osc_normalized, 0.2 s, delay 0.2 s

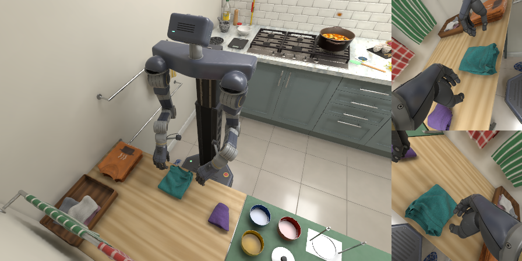R 354 -64 918, -15 3 -99, 97 20 -14, 28, tips 15 25 124, 21 68 125, 4 68 125, -13 68 122, -28 71 109. L 348 176 925, -3 -4 -100, -71 70 0, 27, tips 15 -26 124, 21 -68 125, 4 -68 125, -12 -68 122, -28 -71 109. Base. Camera 813 411 1899, -58 -33 -75, -44 90 -6

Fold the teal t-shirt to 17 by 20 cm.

[0.093, 0.007, 0.070, -0.031, 0.021, -0.076, 0.42, 0.000, 0.000, 0.000, 0.000, 0.000, 0.000, 0.000, 0.000, 0.000, 0.000, 0.000, 0.000, 0.000, 0.000, 0.000, 0.082, 0.119, 0.076, 0.019, -0.030, -0.066, 0.44, 0.000, 0.000, 0.000, 0.000, 0.000, 0.000, 0.000, 0.000, 0.000, 0.000, 0.000, 0.000, 0.000, 0.000, 0.000, 0.000, 0.000, 0.000]
